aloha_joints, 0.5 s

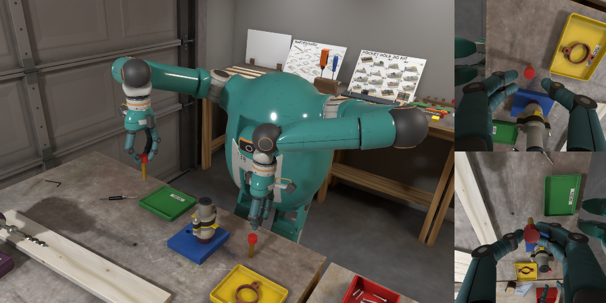R joints 105 57 -66 88 104 -103 -123, 493 -161 245, -1 0 -100, -100 0 1, 15, tips 0 -16 144, 12 16 146, -12 15 145. L joints 110 68 -91 116 -76 77 79, 410 171 137, 0 0 -100, 98 18 0, 35, tips 0 25 144, 12 -27 146, -12 -26 146. Torso joints 472. Base. Camera 1100 511 721, -75 -48 -45, -56 83 4
[1.917, 1.187, -1.581, 2.031, -1.323, 1.349, 1.375, 0.28, 0.000, 0.025, 0.144, 0.012, -0.027, 0.146, -0.012, -0.026, 0.146, 1.833, 0.988, -1.160, 1.543, 1.808, -1.796, -2.141, 0.12, 0.000, -0.016, 0.144, 0.012, 0.016, 0.146, -0.012, 0.015, 0.145, 0.472, 0.000, 0.000, 0.000]

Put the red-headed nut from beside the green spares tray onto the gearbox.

[1.906, 1.182, -1.589, 2.032, -1.335, 1.338, 1.412, 0.33, 0.000, 0.030, 0.146, 0.012, -0.029, 0.147, -0.012, -0.029, 0.147, 1.942, 0.672, -1.201, 1.346, 1.795, -1.775, -2.009, 0.00, 0.000, -0.001, 0.137, 0.012, 0.003, 0.141, -0.012, 0.005, 0.141, 0.472, 0.000, 0.000, 0.000]
